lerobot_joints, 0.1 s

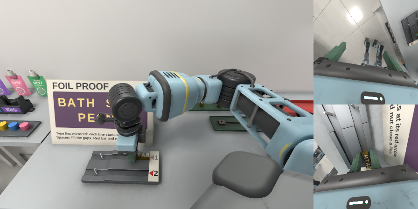R joints 113 43 -83 116 85 -94 24, 457 -172 839, -1 1 -100, 75 -66 -1, 26. L joints 157 48 -85 115 126 -107 74, 380 209 1106, -1 0 -100, 0 -100 0, 110. Torso joints 336. Base. Head -40 38. Camera 203 -56 1250, 60 -51 -61, -64 -76 0
{"right_j1.pos": 112.5, "right_j2.pos": 42.8, "right_j3.pos": -82.5, "right_j4.pos": 115.8, "right_j5.pos": 84.8, "right_j6.pos": -93.7, "right_j7.pos": 23.9, "right_grip.pos": 23, "left_j1.pos": 156.8, "left_j2.pos": 48.0, "left_j3.pos": -85.2, "left_j4.pos": 115.1, "left_j5.pos": 125.8, "left_j6.pos": -106.6, "left_j7.pos": 73.6, "left_grip.pos": 100, "t1.pos": 336.4, "forward.pos": 0.0, "left.pos": 0.0, "turn_left.pos": 0.0, "pan.pos": -40.2, "tilt.pos": 37.8}

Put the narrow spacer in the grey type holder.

{"right_j1.pos": 113.5, "right_j2.pos": 43.0, "right_j3.pos": -81.7, "right_j4.pos": 116.1, "right_j5.pos": 86.1, "right_j6.pos": -94.8, "right_j7.pos": 24.1, "right_grip.pos": 23, "left_j1.pos": 156.8, "left_j2.pos": 48.0, "left_j3.pos": -85.2, "left_j4.pos": 115.1, "left_j5.pos": 125.8, "left_j6.pos": -106.6, "left_j7.pos": 73.6, "left_grip.pos": 100, "t1.pos": 336.4, "forward.pos": -0.3, "left.pos": 0.0, "turn_left.pos": 0.0, "pan.pos": -40.1, "tilt.pos": 37.8}
